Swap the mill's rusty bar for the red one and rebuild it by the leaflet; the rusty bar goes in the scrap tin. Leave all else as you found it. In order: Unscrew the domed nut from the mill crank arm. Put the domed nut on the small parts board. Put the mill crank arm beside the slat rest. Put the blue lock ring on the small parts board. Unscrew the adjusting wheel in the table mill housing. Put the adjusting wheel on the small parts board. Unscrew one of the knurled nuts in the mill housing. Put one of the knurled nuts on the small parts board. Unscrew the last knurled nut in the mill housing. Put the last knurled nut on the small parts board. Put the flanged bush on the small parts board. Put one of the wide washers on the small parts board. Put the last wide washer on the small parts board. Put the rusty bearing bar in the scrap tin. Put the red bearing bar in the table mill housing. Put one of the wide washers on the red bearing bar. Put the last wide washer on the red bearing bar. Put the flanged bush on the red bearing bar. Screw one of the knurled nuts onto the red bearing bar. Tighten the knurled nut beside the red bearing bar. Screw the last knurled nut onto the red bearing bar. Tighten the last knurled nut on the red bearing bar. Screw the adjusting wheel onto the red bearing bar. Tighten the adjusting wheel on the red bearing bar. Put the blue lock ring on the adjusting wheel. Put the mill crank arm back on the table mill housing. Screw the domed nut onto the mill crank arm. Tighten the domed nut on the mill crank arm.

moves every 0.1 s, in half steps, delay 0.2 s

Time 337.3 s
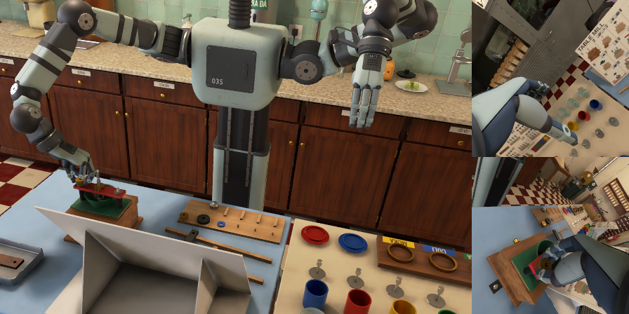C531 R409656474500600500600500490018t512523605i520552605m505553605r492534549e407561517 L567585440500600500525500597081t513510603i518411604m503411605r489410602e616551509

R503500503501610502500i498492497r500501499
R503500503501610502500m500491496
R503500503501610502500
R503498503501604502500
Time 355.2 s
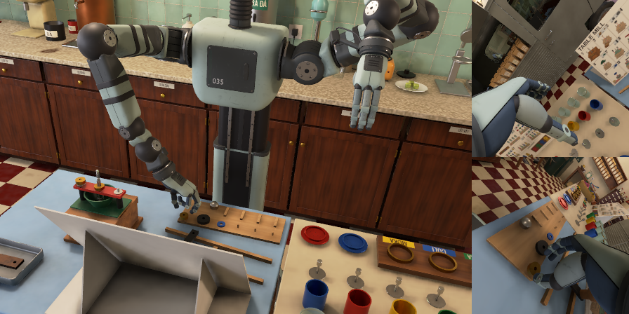C531 R476684484499600500596501474035t512515604i520563605m506563606r492534555e422574500 L568586439500600500525500597081t513510603i518411604m503411605r489410602e616551509

hold
hold
R497508503
R496520501
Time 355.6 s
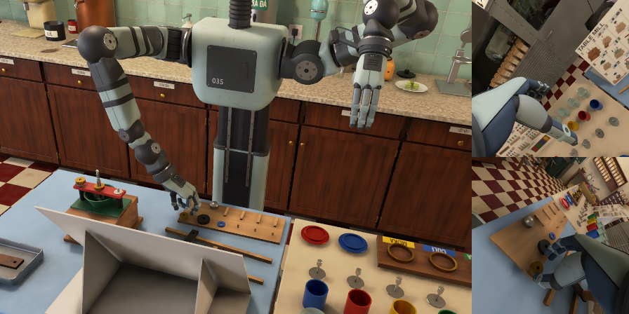C531 R476685484500600500597500475035t512515604i520563605m506563606r492534555e422575500 L567585440500600500525500597081t513510603i518411604m503411605r489410602e616551509

R496524501
R497522503
R497514503
hold
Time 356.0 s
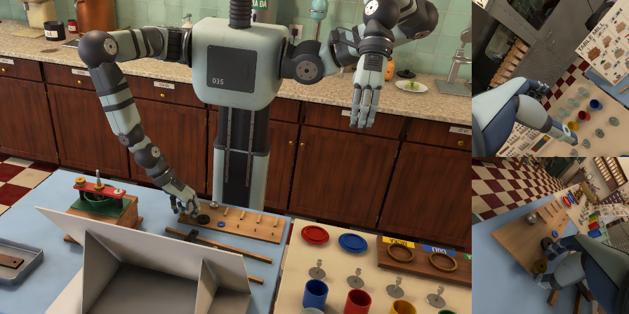C531 R476688484500600500597500474035t512515604i520563605m506563606r492534555e422578499 L567585440500600500525500597081t513510603i518411604m503411605r489410602e616551509

R500500503
hold
hold
hold
R497500500
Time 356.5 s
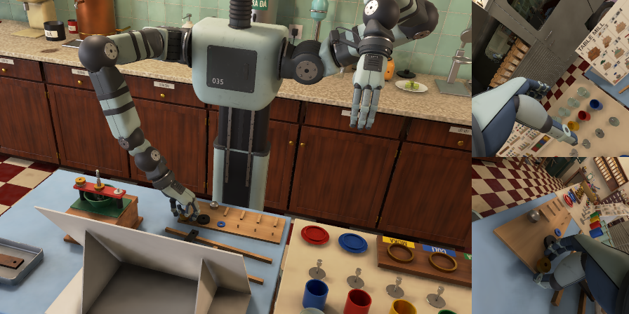C531 R476690484500600500597500474035t512515604i520563605m506563606r492534555e422580499 L567585440500600500525500597081t513510603i518411604m503411605r489410602e616551509

R496500501
hold
hold
R498498501
hold
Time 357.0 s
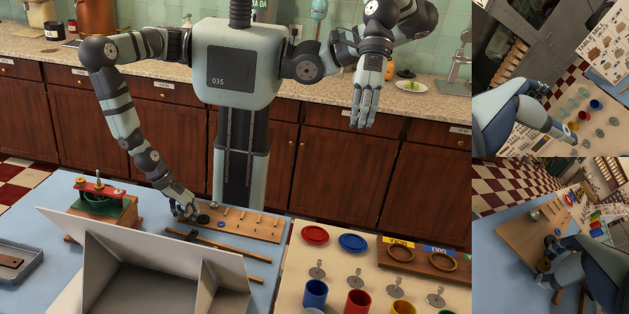C531 R475690484500600500597500474035t512515604i520563605m506563606r492534555e422580499 L567585440500600500525500597081t513510603i518411604m503411605r489410602e616551509

Rt500503500i500498500m500497500
Rt500505500i500496500m500494500
Ri500496500
Rt500504500i500496500m500494500
Rt500504500i500496500m500494500
Rt500504500i500496500m500494500
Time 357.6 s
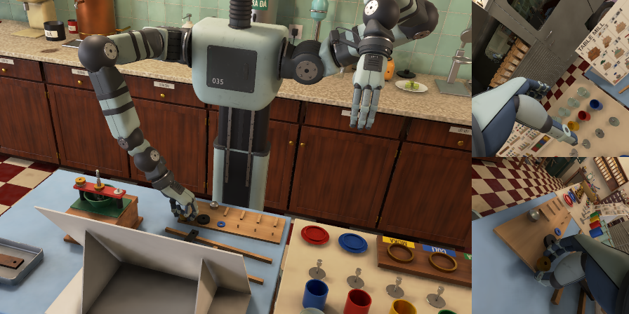C531 R475690484500600500597500474027t513519604i520560605m506558606r492534555e422580499 L567585440500600500525500597081t513510603i518411604m503411605r489410602e616551509

Rt500504500i500496500m500494499
Rt500499500i500496500m500499499
Ri500496500
Rt500506499i499499500m499496499
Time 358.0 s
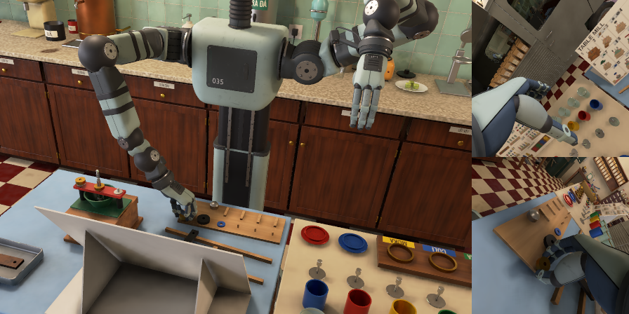C531 R475690484500600500597500474020t513522605i520556605m506553606r492534555e422580499 L567585440500600500525500597081t513510603i518411604m503411605r489410602e616551509

Rt501513497i499497499m499493498r500500498
Rt501512497i499498499m500495498
R498496501t501511497i499497499m500495498r500500497
R498486501t501511497i499496499
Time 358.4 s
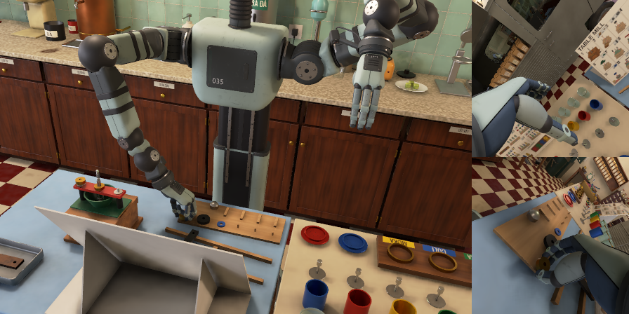C531 R475690484500600500597500474018t513523604i520555605m505552605r492534554e422580499 L567585440500600500525500597081t513510603i518411604m503411605r489410602e616551509

R498472501500498500500m500494498r500500498
R496456501500490500500r500500498
R483442496500476500500i499495498r500500498
R465428488499454498500
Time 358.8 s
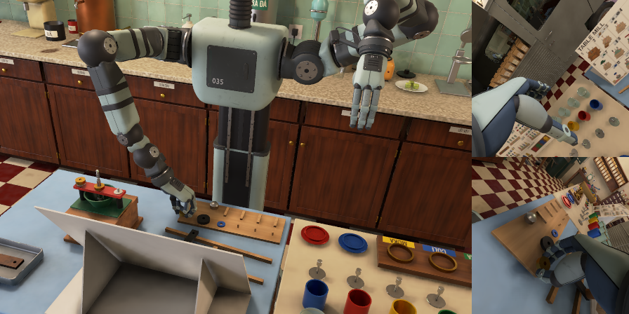C531 R475686483500600500597500476018t513523604i520555605m505552605r492534552e422577499 L567585439500600500525500597081t513510603i518411604m503411605r489410602e616551509

R449420478500432497500t501512497i499494498m499493497r500500498
R439420473502412499500t501514496m499492496r500500498
R435422472500398500500t501515496i500493499
R431426470500394500500m500492497r500501498
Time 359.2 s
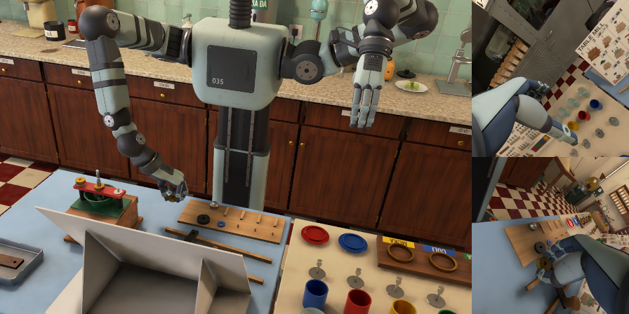C531 R465668479500600500597500525017t513523604i519555605m505552605r492534549e426561503 L567585440500600500525500597081t513510603i518411604m503411605r489410602e616551509

R427430468500396500500i499493498
R420436466500400500500
R417450466500412500500
R421472468500434500500r499501499
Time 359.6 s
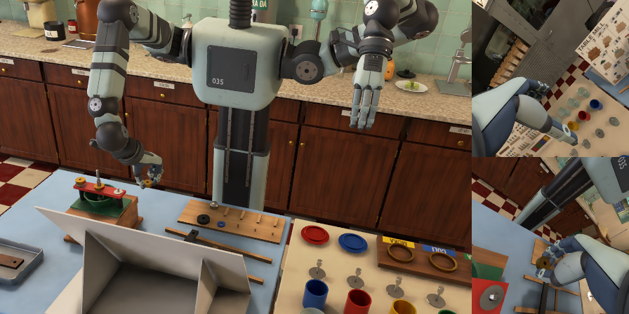C531 R449653472500600500552500586017t513524604i520555605m505552605r492535547e439556500 L568585439500600500525500597081t513510603i518411604m503411605r489410602e616551509

R435494474500458500500
R461512486500478500500
R483518496
R496510501500498500500
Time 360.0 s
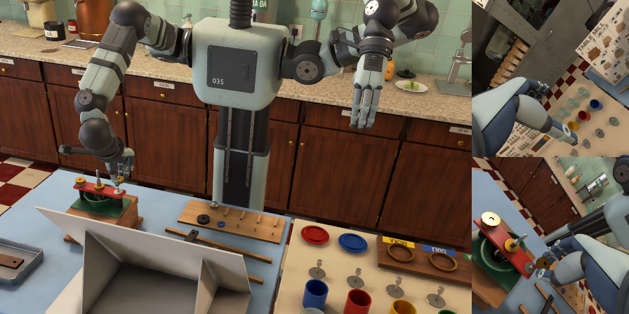C531 R436650467500600500520500598017t513524604i520555605m505552605r491535547e444559498 L567585440500600500525500597081t513510603i518411604m503411605r489410602e616551509

hold
hold
R498500504498500501500
hold
